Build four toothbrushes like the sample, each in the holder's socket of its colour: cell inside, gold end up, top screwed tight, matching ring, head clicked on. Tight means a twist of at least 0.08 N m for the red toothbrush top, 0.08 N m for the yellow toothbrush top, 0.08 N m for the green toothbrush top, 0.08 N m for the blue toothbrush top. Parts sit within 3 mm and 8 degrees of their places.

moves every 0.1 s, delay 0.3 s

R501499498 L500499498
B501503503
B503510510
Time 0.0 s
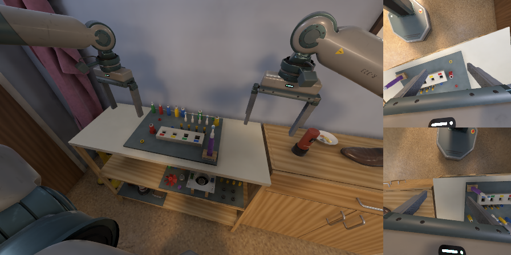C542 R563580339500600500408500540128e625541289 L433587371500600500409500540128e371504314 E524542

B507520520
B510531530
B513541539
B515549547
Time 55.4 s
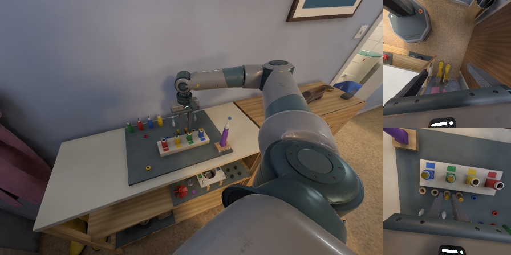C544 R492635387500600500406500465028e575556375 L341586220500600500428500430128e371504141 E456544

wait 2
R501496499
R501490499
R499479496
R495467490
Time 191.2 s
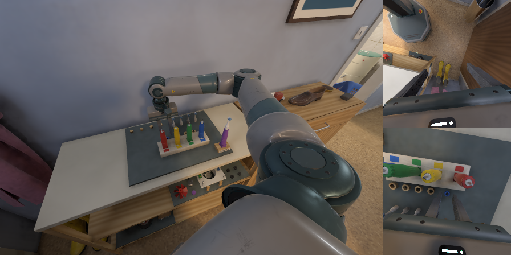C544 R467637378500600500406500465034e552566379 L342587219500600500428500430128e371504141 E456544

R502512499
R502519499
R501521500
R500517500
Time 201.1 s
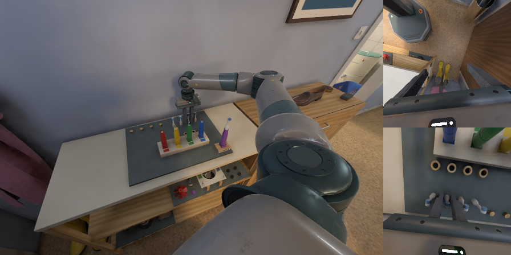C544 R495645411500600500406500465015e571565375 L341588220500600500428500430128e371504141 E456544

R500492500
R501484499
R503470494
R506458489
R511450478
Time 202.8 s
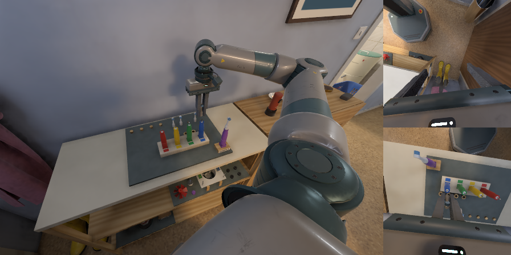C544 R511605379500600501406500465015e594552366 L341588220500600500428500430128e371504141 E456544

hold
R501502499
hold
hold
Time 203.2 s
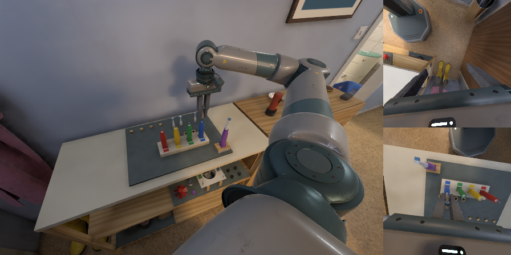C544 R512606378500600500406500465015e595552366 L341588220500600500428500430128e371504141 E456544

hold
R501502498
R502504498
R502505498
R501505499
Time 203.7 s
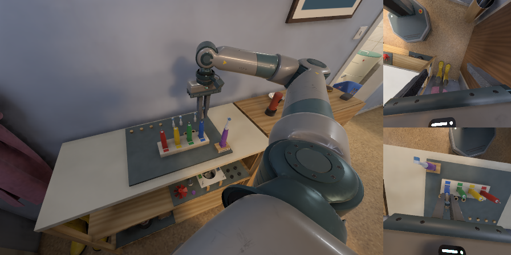C544 R512606378500600500406500465015e595552365 L341588220500600500428500430128e371504141 E456544

R501504499
R501504499
R501503499
R501503499
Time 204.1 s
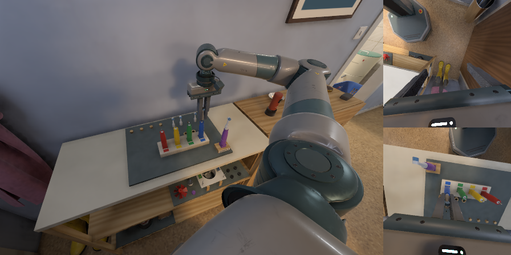C544 R512608377500600500406500465015e595553365 L341588220500600500428500430128e371504141 E456544

R500502499
hold
hold
hold
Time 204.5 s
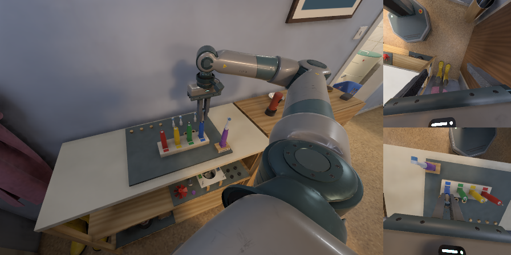C544 R512609377500600500406500465015e596553365 L341588220500600500428500430128e371504141 E456544

R501504499
R501508499
R501511499
R501512500
R501511499
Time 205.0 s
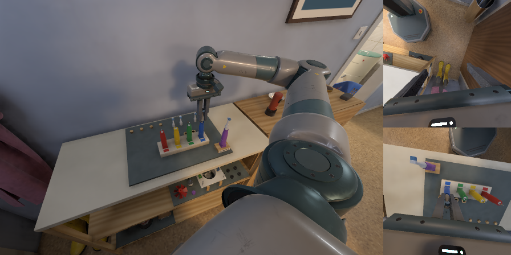C544 R512610377500600500406500465015e596553365 L341588220500600500428500430128e371504141 E456544

R502511499
R501504500
R502501500
R501497500
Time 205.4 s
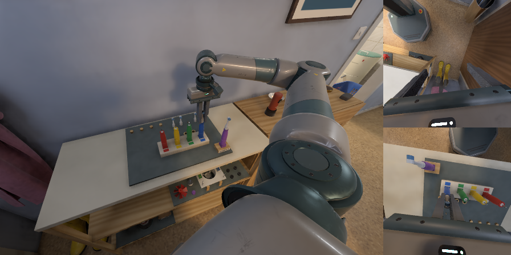C544 R512613378500600501406500465015e596554366 L341588220500600500428500430128e371504142 E456544

R501494499e500496501
R501494499
R501494499
hold
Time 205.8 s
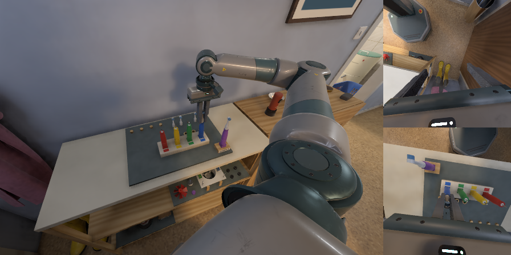C544 R512612377500600500406500465015e596553365 L341588220500600500428500430128e371504141 E456544

hold
hold
hold
hold
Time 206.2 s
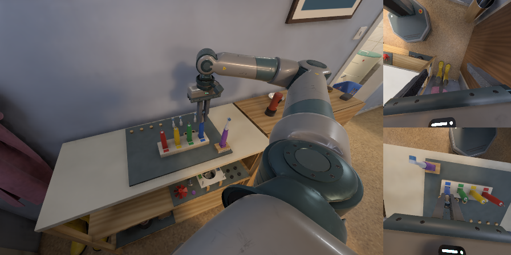C544 R512611377500600500406500465015e596553365 L341588220500600500428500430128e371504141 E456544

R501502499e499507501 Le501504502
R501505499500501500514
R501505499
hold
hold
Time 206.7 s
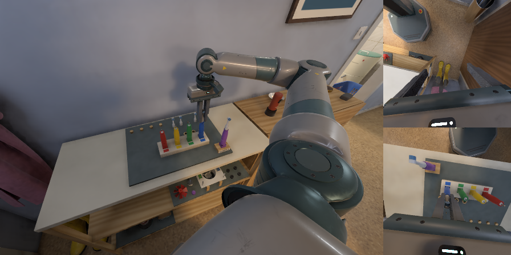C544 R512611377500600500406500465022e596553365 L341587220500600500428500430128e371504141 E456544

R500499499
R500493499
R500485499
R501470499
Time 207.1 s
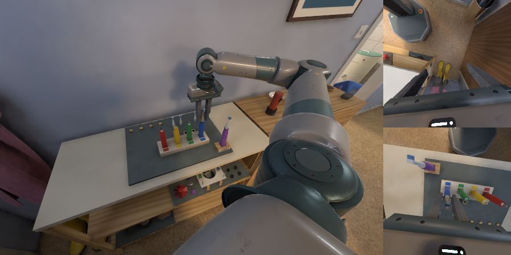C544 R512611377500600500406500465029e596553365 L341586220500600500428500430128e371503141 E456544

R501459499
R500456500
R500462504
R498478515
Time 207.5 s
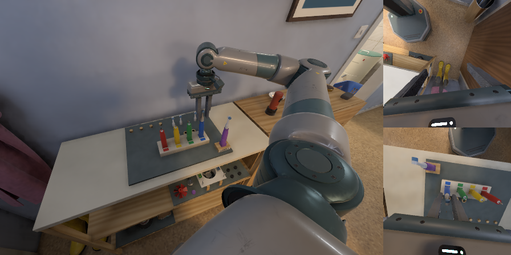C544 R512603377500600500406500465029e595551365 L341586220500600500428500430128e371503141 E456544

R496495528
R493513540
R491524548
R491532552
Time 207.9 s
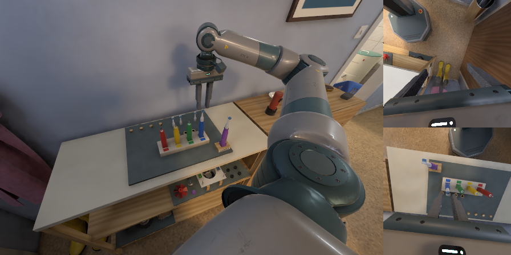C544 R511594382500600500406500465029e592550368 L341586220500600500428500430128e371503141 E456544

R491537552e482509509
R492540550e481508509
R493543546
R494543539
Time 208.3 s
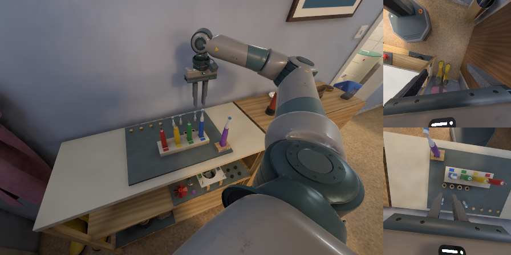C544 R508603399500600498406500465029e586553370 L341586220500600500428500430128e371503141 E456544

R495541531
R497534520
R499525510
R500515503
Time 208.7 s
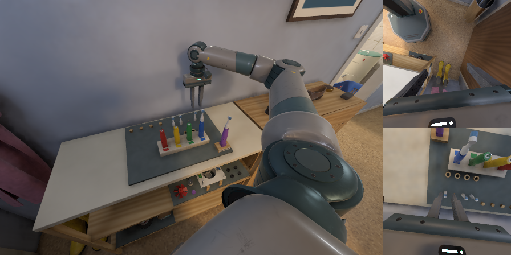C544 R505618413500600499406500465029e580556373 L341586220500600500428500430128e371503141 E456544

R500508500
hold
hold
hold
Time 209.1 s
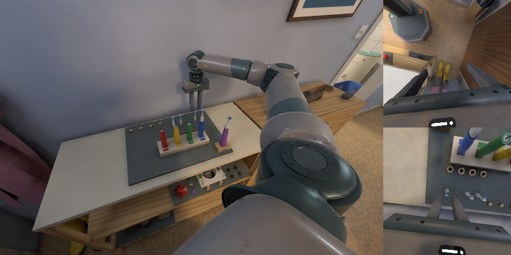C544 R505625416500600499406500465029e579558373 L341586220500600500428500430128e371503141 E456544

hold
R501506499
R501514499
R501528499500499500500
R500538500
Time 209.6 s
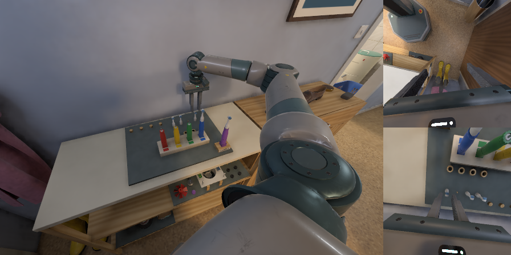C544 R505626416500600500406500465029e579559373 L341586220500600500428500430128e371503141 E456544

R501541500
R501536499
R500524499
R500513499
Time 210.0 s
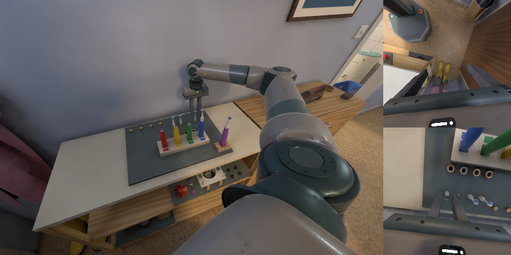C544 R505637416500600499406500465029e578562373 L341586220500600500428500430128e371503141 E456544

hold
hold
hold
R501499499501500500471
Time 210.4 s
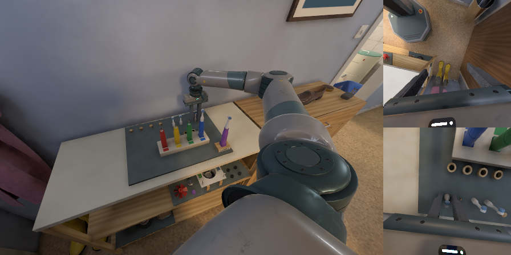C544 R505644416500600500406500465029e578565373 L341586220500600500428500430128e371503141 E456544

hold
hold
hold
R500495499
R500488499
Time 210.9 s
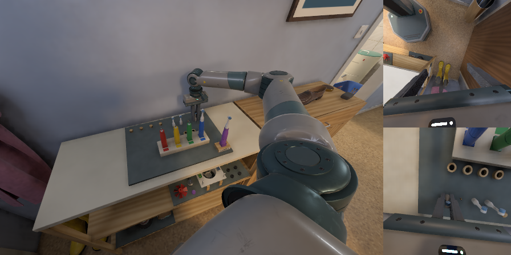C544 R505644416500600500406500465015e578565373 L341586220500600500428500430128e371503141 E456544

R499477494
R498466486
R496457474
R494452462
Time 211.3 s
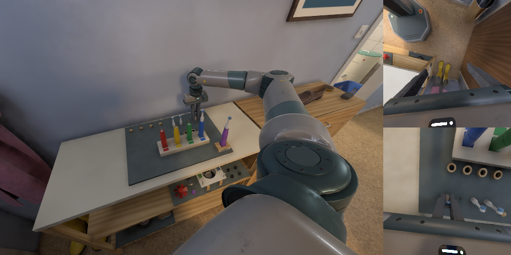C544 R505641415500600501406500465016e578564373 L341586220500600500428500430128e371503141 E456544

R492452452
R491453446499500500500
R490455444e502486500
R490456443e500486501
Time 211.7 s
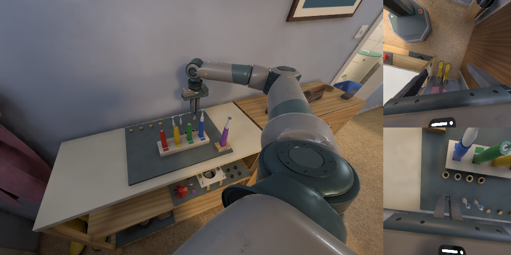C544 R503626404500600501406500465012e582559372 L341586220500600500428500430128e371503141 E456544

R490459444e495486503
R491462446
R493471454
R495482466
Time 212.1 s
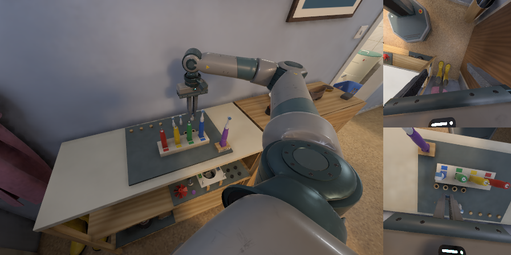C544 R499611386500600501406500465012e583555372 L341587220500600500428500430128e371504141 E456544

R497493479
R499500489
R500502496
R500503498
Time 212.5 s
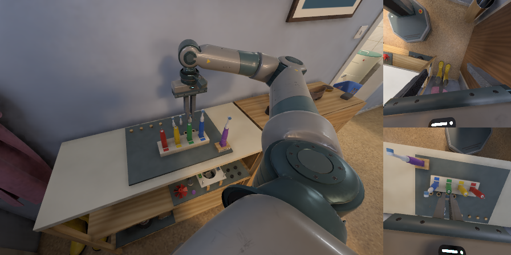C544 R497604373500600501407500464012e581553373 L341586220500600500428500430128e371503141 E456544

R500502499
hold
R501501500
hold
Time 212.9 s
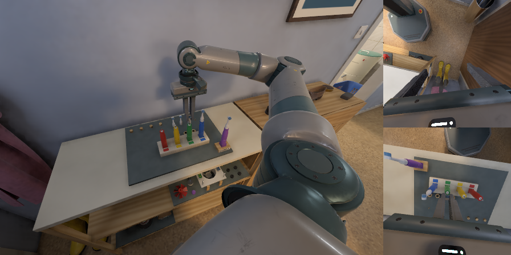C544 R497605372500600500406500465012e580553373 L341586220500600500428500430128e371503141 E456544

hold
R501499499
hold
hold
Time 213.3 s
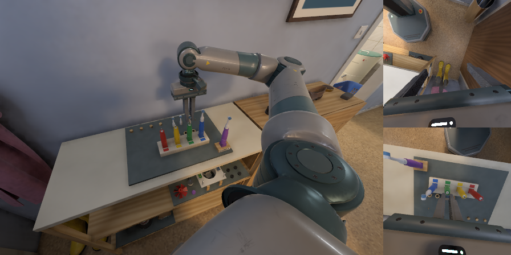C544 R497605372500600500407500465012e580553373 L341586220500600500428500430128e371504141 E456544

R500499502
R499500506
R497501513499500500500
R495502520498500500500
R492506527496500500500
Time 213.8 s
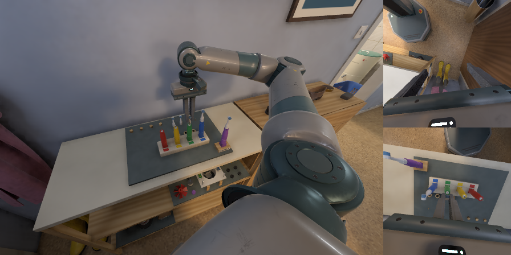C544 R497605373500600500407500464012e580553373 L341586220500600500428500430128e371504141 E456544

R488512533494500500500
R486521534491500500500
R484528533490500500500
R486535527489500500500
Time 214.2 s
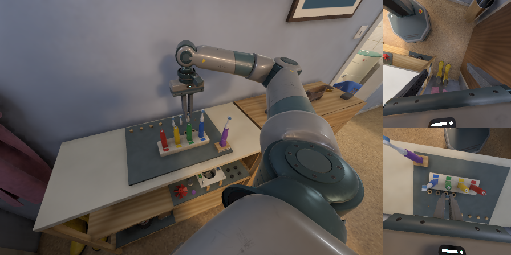C544 R494607381500600495407499464012e577554374 L341586220500600500428500430128e371504141 E456544

R488538520489500500500
R492538513490500500500
R495534508492500500500
R497528505494500500500e488509502
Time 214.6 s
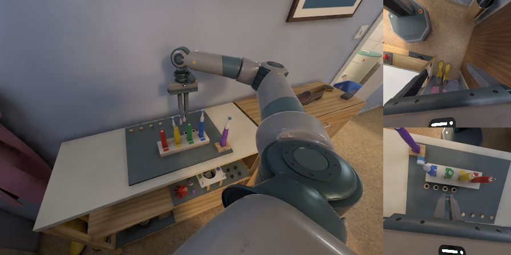C544 R489618391501598481407494465012e569560376 L341586220500600500428500430128e371504141 E456544

R499523503496500500500
R500518501
R500514500
R501511499
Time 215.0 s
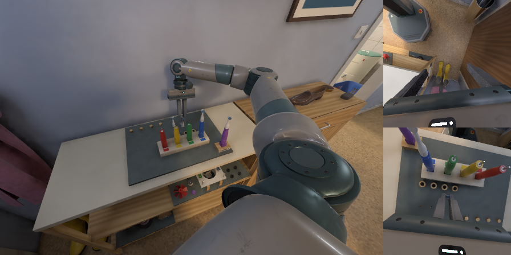C544 R487629394501596472407491465012e564563377 L342586219500600500428500430128e371504141 E456544

R501508499
R501506499
R501504499
hold
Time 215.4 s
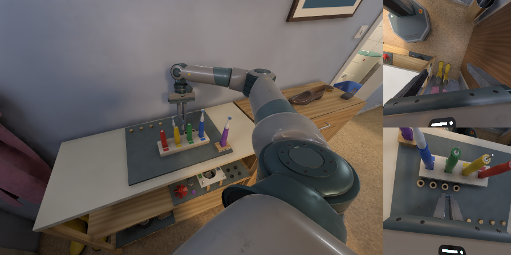C544 R487633394501596472407491465012e564565377 L342586220500600500428500430128e371503141 E456544

hold
hold
R500499500500500500517
hold
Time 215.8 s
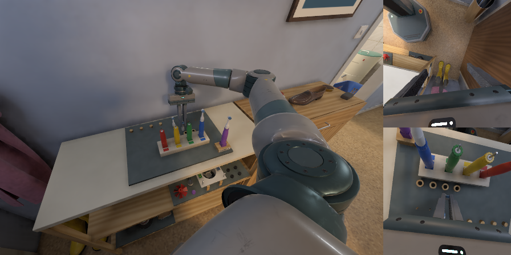C544 R487635394501596472407491465012e564565377 L342586220500600500428500430128e371503141 E456544

hold
R501499499
hold
R501499500504500500500
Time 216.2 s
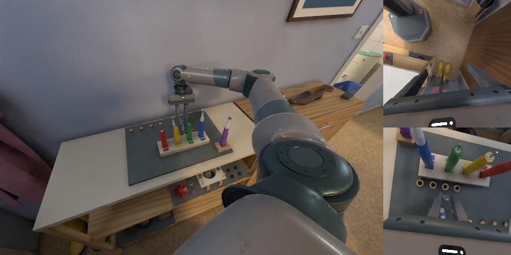C544 R487635394501596472407491465029e564565377 L342586220500600500428500430128e371503141 E456544

R501500500508500501500
R501500501514500501500
R501500501517500501500
R501499502517500501500
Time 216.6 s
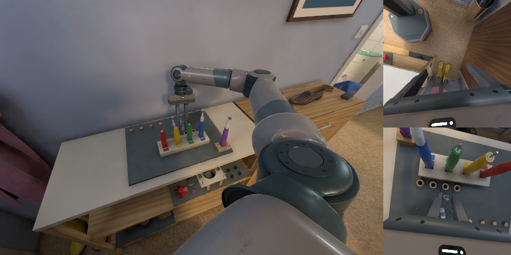C544 R487635394501597475407492465029e565565377 L342586219500600500428500430128e371503141 E456544

R500499501515500501500
R501499501510500501500
R501499500506500500500
hold
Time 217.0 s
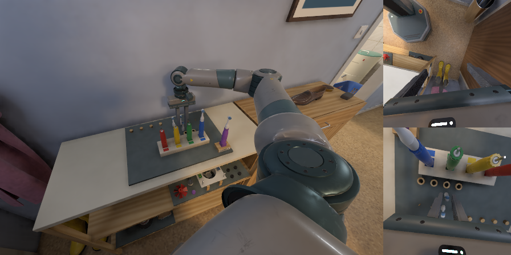C544 R487635395500600495407498464029e569564376 L342586220500600500428500430128e371503141 E456544

R501499499501500500500
R500499499
hold
hold
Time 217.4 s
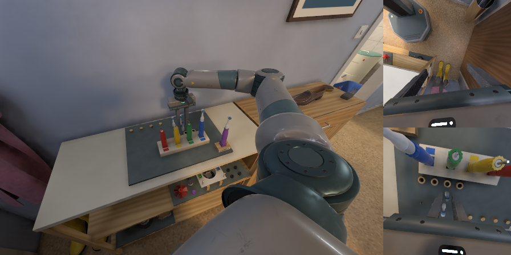C544 R487635395500600500407500464029e570564376 L341586220500600500428500430128e371503141 E456544

hold
R501506500500499500500
R501513500
R501521500
R501523499
R501519499
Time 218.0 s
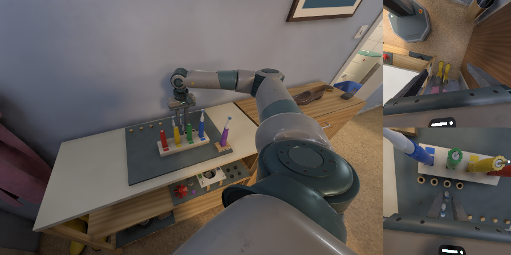C544 R487637395500600500407500464029e570564376 L341586220500600500428500430128e371503141 E456544

R501511500
hold
hold
hold
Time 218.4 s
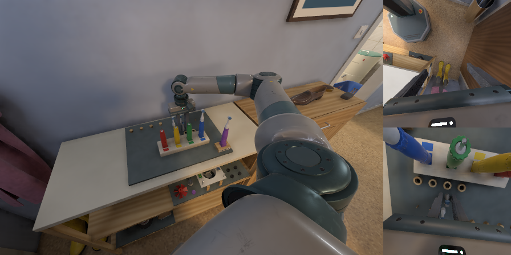C544 R487643395500600500407500463029e570567375 L341586220500600500428500430128e371503141 E456544

R501500499500500500471
hold
hold
hold
R500495500
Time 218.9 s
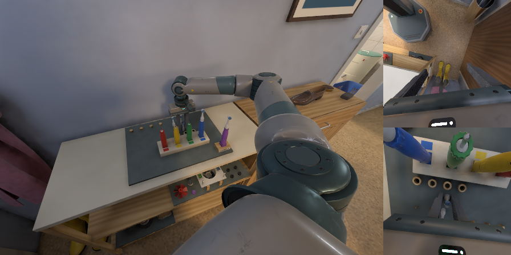C544 R487644395500600500407500463015e570567375 L341586220500600500428500430128e371503141 E456544

R500488499
R501475498
R502459496
R505446490
R508439482
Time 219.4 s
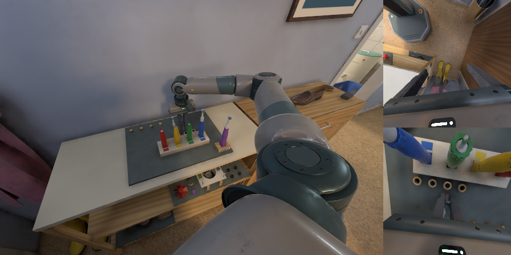C544 R487642395500600500407500463015e570566375 L341586220500600500428500430128e371503141 E456544

R512438473500501500500
R515441465e514477497
R517446460
R518454457499501499500
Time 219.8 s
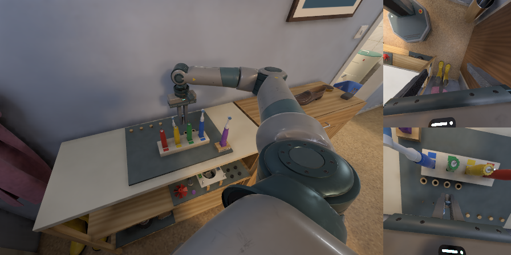C544 R489624391500600500407500463015e574560375 L342586220500600500428500430128e371503141 E456544

R517466461
R513480470
R508493481
R504501490
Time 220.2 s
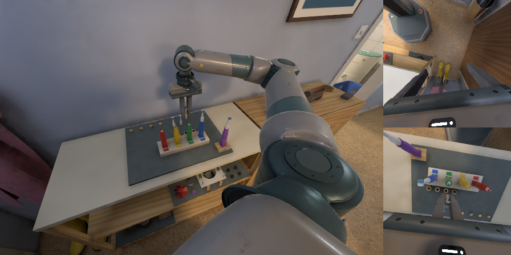C544 R494607378499600501406500465015e579553373 L341586220500600500428500430128e371503141 E456544

R502503496
R501503498
R501502499
R501502499
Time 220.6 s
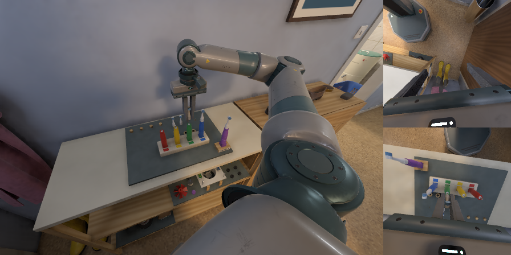C544 R497604372500600500406500465015e580553373 L341586220500600500428500430128e371503141 E456544

hold
hold
hold
R501501500
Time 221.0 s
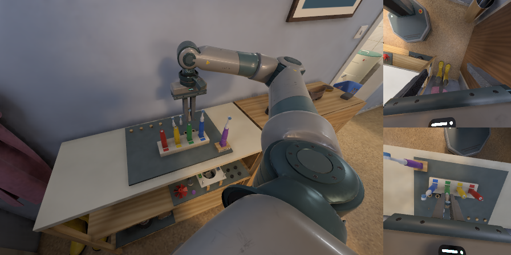C544 R497605372500600500406500465015e580553373 L341586220500600500428500430128e371503141 E456544

R501503500
R501505500
R500505500
R500504499
R500504499
